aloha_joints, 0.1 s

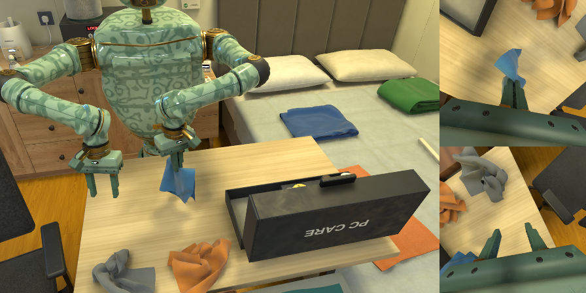R joints 106 33 -99 90 -124 96 -136, 579 -176 161, 17 -4 -98, -27 -96 0, 51. L joints 105 16 -96 88 -117 102 -119, 511 33 159, 0 -1 -100, 35 -94 1, 3. Torso joints 272. Base. Camera 1301 -11 811, -79 17 -59, 21 98 0
[1.825, 0.274, -1.681, 1.532, -2.050, 1.778, -2.085, 0.03, 1.854, 0.583, -1.736, 1.575, -2.164, 1.683, -2.379, 0.46, 0.272, 0.000, 0.000, 0.000]

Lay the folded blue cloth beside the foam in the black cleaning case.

[1.844, 0.310, -1.664, 1.536, -2.050, 1.813, -1.994, 0.00, 1.855, 0.583, -1.736, 1.576, -2.164, 1.684, -2.379, 0.46, 0.272, 0.000, 0.000, 0.000]
